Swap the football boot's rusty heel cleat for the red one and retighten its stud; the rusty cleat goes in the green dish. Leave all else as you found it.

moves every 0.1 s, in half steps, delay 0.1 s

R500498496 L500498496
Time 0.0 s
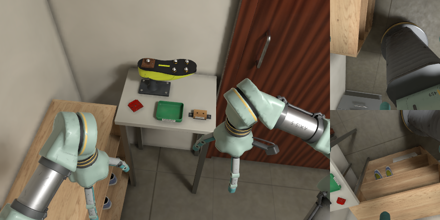C552 R544669337500600500417500444142t500418647i571541647m429541647e606634313 L462671319500600500582500557142t500582647i571459647m429459647e438634257

hold
R504498498500502500500
R510496499500504502500
R520496502500508504500
R528498503500512504500
R539500504501516506500e533514488
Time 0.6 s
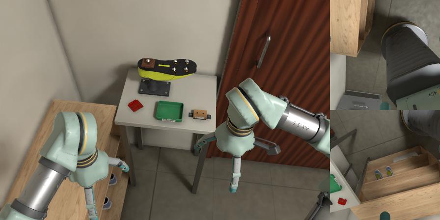C552 R546669337499600500416499445142t500418647i571541647m429541647e607634313 L461671319500600500582500557142t500582647i571459647m429459647e438634257

R547502503501518506500e540518483
R555504504499520510500e548524480
R561506505499524510500e554532482
R565512505497526512500e558540481
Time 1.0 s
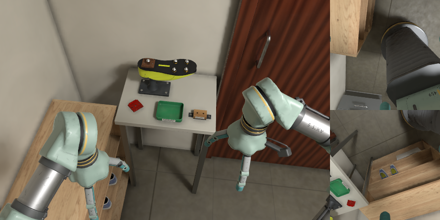C552 R553670338495600500412496453142t500418647i571541647m429541647e614638310 L462671319500600500582500557142t500582647i571459647m429459647e438634257

R569518504495528513500e562546483
R569524502494528515500e564556483
R569530502492528517500e565564487
R565538503490526519500e563574489
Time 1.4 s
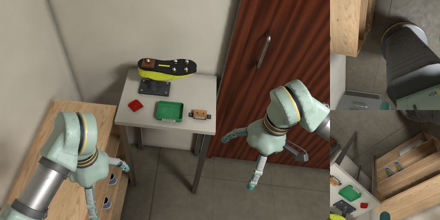C552 R563673340487599499406488468142t500418647i571541647m429541647e625645307 L462671319500600500582500557142t500582647i571459647m429459647e438634257

R561546503488526519500e560582493
R553554502486524520500e554588498
R540560501484522520500e547592505
R528564501484518518500e538598516
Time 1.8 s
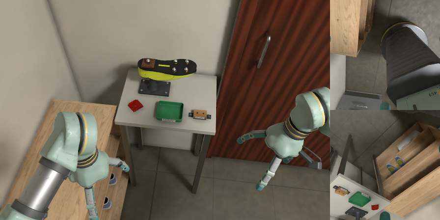C552 R574680340475597496405475483142t500418647i571541647m429541647e635658305 L462671319500600500582500557142t500582647i571459647m429459647e438634257

R514568502482514518500e529602523
R498570502482510518500e516600532
R482568502482506516500e505598540
R468564500481500514500e491594549
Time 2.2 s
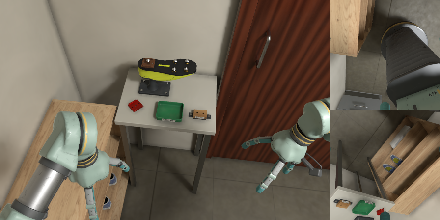C552 R577691341464593489407463495142t500418647i571541647m429541647e641675308 L462671319500600500582500557142t500582647i571459647m429459647e438634257

R454560499483496512500e479590561
R441554497485492510500e467582564
R431546496487490506500e454574570
R422536491490486501500e444560575 Le503500506
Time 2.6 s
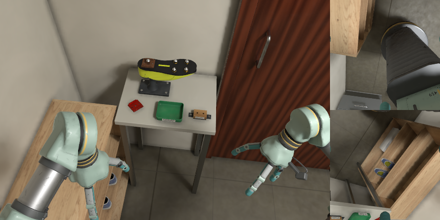C552 R570702341457588479410456499142t500418647i571541647m429541647e639690316 L462671319500600500582500557142t500582647i571459647m429459647e438634256

R414528488492484499500e432546578 Le505500506
R410518484498482496500e426530579
R407510480499482492500e418514578 Le505500506
R411502480503482490500e416498572 Le505500506
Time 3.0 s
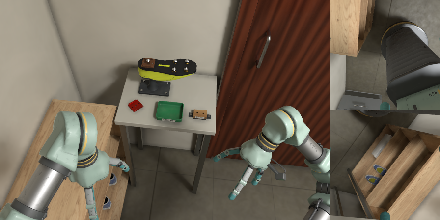C552 R557707340459586471411455494142t500418647i571541647m429541647e629699329 L462671319500600500582500557142t500582647i571459647m429459647e438634256

R415496475507482487500e415482566 Le507502505
R418490473510482485500e412470560
R426486472514482484500e415460552
R432484471516484482500e419454545
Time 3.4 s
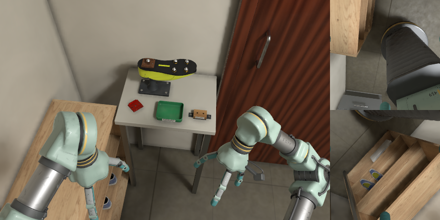C552 R543708337468590470409462483142t500418647i571541647m429541647e615697340 L462671319500600500582500557142t500582647i571459647m429459647e438634256

R440484471518488482500e423444535
R446482472520490482500e431442528
R453482473520492482500e436436519
R459482476520492482500e439438515
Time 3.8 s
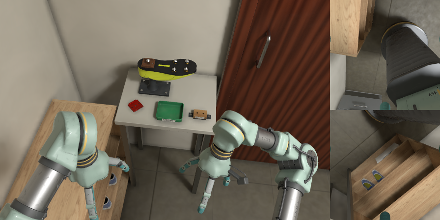C552 R533706333480595477407474473142t500418647i571541647m429541647e602689347 L462671319500600500582500557142t500582647i571459647m429459647e438634256

R465482478520494484500e445438508
R472484481520496484500e450440504
R478486482521498486500e458446501
R482486486519498488500e464452498
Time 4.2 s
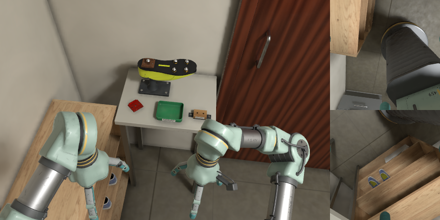C552 R527704330491599487407487467142t500418647i571541647m429541647e593678349 L462671319500600500582500557142t500582647i571459647m429459647e438634256

R487488487515498490500e472462497
R489488489513498490500e475466497
R491490491509500493500e479472496
R493492493507500495500
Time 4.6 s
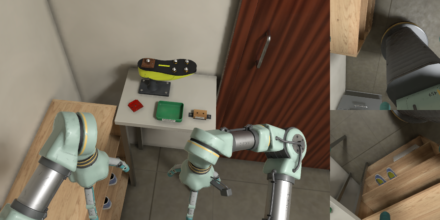C552 R525702329498600497406497465142t500418647i571541647m429541647e588671348 L462671319500600500582500557142t500582647i571459647m429459647e438634256

hold
hold
hold
hold
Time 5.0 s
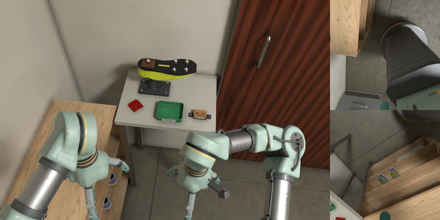C552 R524701328500600500406500465142t500418647i571541647m429541647e586668348 L462671319500600500582500557142t500582647i571459647m429459647e438634256

hold
R499494494
hold
hold
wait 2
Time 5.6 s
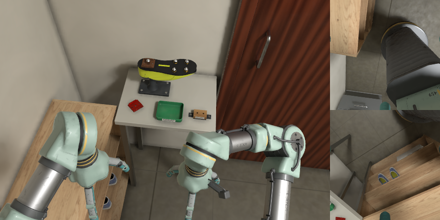C552 R524701328500600500406500465142t500418647i571541647m429541647e586668348 L462671319500600500582500557142t500582647i571459647m429459647e438634256

B502499499
B507496498
B513493495
B520489493
B526486490
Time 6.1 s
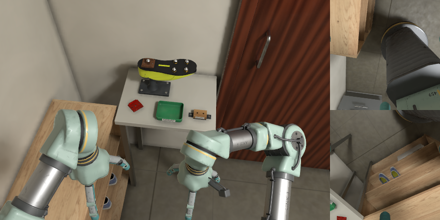C552 R524701330500600500406500466142t500418647i571541647m429541647e586668350 L462670321500600500583500556142t500582647i571459647m429459647e438634260

B533482489
B538479486
B543476485
B546474483
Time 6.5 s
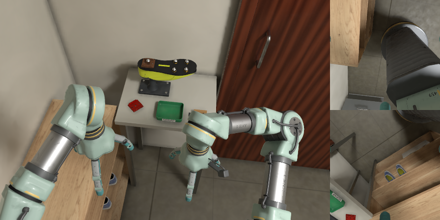C552 R526701345500600500405500469142t500418647i571541647m429541647e589668363 L463671338500600500585500553142t500582647i571459647m429459647e438634277

B550472482
B554470480
B557468479
R500498498 B559467478
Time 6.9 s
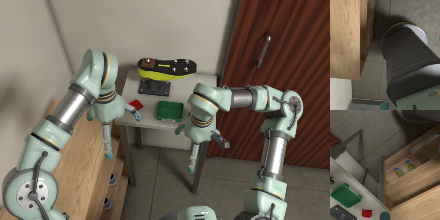C552 R531701368500600500404500474142t500418647i571541647m429541647e594668382 L468671364500600500587500549142t500582647i571459647m429459647e439634305

B560466478
B560466478
B560466479
B559467479
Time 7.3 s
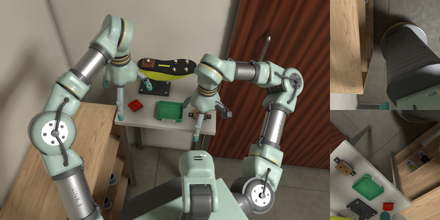C552 R538701395500600500402500480142t500418647i571541647m429541647e602668406 L474671396500600500590500543142t500582647i571459647m429459647e442634338

B557468479
B555470480
B552471481
B548473482
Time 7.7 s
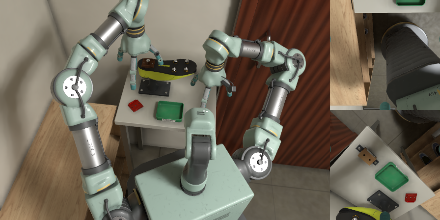C552 R546701421500600500401500486142t500418647i571541647m429541647e610668428 L483671426500600500593500538142t500582647i571459647m429459647e446634369

B544475484
B539478486
B534481488
B528485490
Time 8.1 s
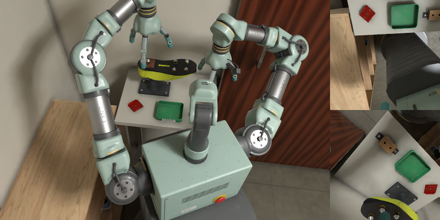C552 R553701441500600500400500490142t500418647i571541647m429541647e618668445 L491671449500600500594500534142t500582647i571459647m429459647e451634394

B522488492
B516492494
B509495496
hold
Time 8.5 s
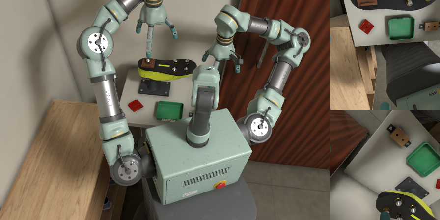C552 R557701452500600500400500493142t500418647i571541647m429541647e622668453 L495671461500600500595500531142t500582647i571459647m429459647e454634406

hold
hold
hold
hold
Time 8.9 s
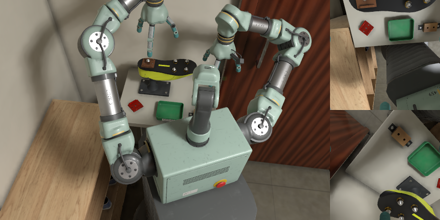C552 R558701451500600500400500493142t500418647i571541647m429541647e622668454 L495670461500600500595500531142t500582647i571459647m429459647e455634408

hold
hold
hold
R480498504500502500500t500502500i498499500m502499500 L485504496500492500500t500497500i498501500m502501500
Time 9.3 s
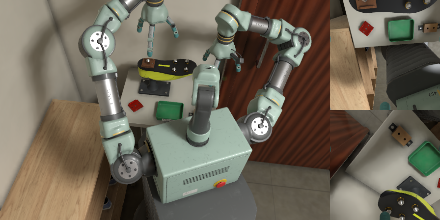C552 R558701452500600500400500493142t500418647i571541647m429541647e623668454 L496671462500600500595500531142t500582647i571459647m429459647e455634408

R459500515t500511500i491495500m509495500 L472512497500482500500t500489500i490506500m510506500
R440502525500504500500t500512500i490494500m510494500 L454522499500470500500t500488500i490506500m510506500
R431502528500504500500t500510500i491495500m509495500 L439528499500460500500t500490500i490505500m510506500
R431502528502506500500t500507499i491495499m509495499 L431532498500454500500t500493500i491505500m509505500
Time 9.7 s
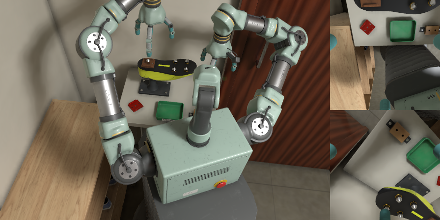C552 R553701454500600499400500494129t500428647i563536647m437536647e618668456 L492672462500600500592500538128t500572647i563464647m437464647e452635408

R431502528502506500500t500506500i491495500m509495500 L429532496500452500500t500494500i490506500m510505500
R433502528502506500500t500505500i491495500m509495500 L429532496500452500500t500495500i491506500m510505500
R431502528500506500500t500506500i490494500m510494500 L429534496500452500500t500494500i491506500m509506500
R431502528500506500500t500507500i490494500m510494500 L427534498502452500500t500493500i490506500m509506500
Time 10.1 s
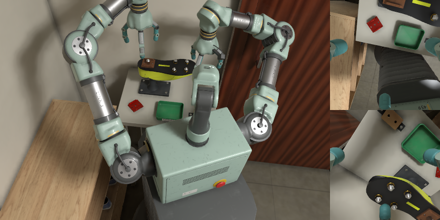C552 R542702459500600500400500497107t500436647i552530647m448530647e608667460 L481678462500600500579500561106t500564647i552470647m449470647e442638406

R431504528500506500500t500508500i490494500m510494500 L427534498500452500500t500492500i490505500m510506500
R431502528t500508500i490494500m510494500 L427534498500452500500t500492500i496502500m504502500
R431502528502506500500t500508500i490494500m510494500 L429532496500450500500t500492500i496502500m504502500
R433502528t500508500i490494500m510494500 L429534496500450500500t500492500i497502500m503502500
